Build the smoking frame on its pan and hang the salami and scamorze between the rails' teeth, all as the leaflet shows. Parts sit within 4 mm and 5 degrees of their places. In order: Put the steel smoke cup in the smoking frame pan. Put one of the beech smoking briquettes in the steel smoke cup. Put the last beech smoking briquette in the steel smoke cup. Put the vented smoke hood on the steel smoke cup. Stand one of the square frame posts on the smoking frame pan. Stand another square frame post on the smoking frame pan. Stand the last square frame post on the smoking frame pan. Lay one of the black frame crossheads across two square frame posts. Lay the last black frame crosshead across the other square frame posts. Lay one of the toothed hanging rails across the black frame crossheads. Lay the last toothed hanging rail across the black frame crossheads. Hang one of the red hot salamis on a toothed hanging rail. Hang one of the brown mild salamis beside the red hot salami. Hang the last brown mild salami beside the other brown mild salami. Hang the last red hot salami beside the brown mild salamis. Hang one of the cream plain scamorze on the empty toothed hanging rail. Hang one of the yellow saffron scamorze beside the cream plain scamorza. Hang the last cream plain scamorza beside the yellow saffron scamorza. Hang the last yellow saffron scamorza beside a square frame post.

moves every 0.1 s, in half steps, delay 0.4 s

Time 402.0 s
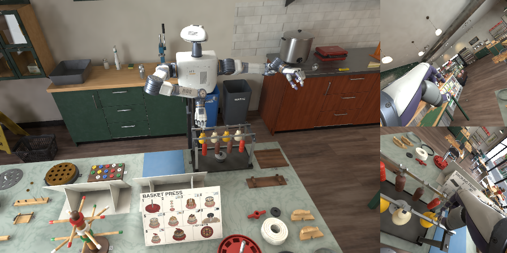C538 R518742553500600500506500400003t515534624i516558625m507545563r490543556l478542551e444661553 L654663546532564431472577558017t515476624i515431626m507457574r490460566l478461560e647692665

R501504522
R499506513t502514496
R498510505501500502500
R499512503
R500514500
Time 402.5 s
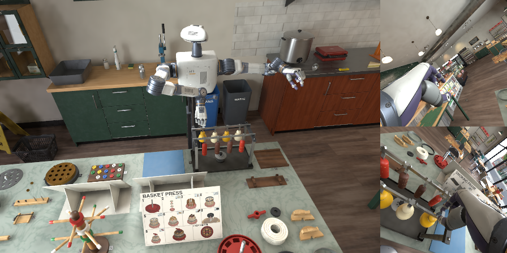C538 R518742558498600499506499400003t514534624i516558625m507545563r490543556l478542551e447661552 L654663546532564431472577558017t515476624i515431626m507457574r490460566l478461560e647692665

R502514499
R502514499
R501512497
R499508498
R500504500
